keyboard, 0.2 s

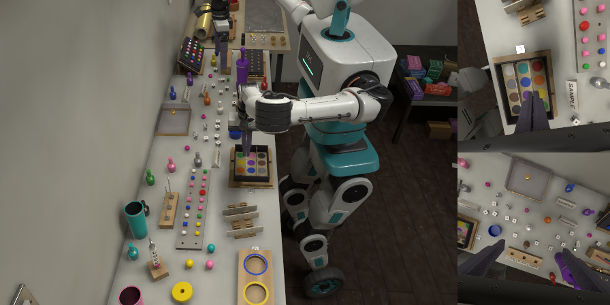R -32 768 1372, 0 100 0, -17 0 99, 128. L 62 947 1009, 0 100 0, -100 0 4, 1. Base. Camera 1029, 0 69 73, 100 0 0

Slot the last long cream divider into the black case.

L> d1 f7 x1
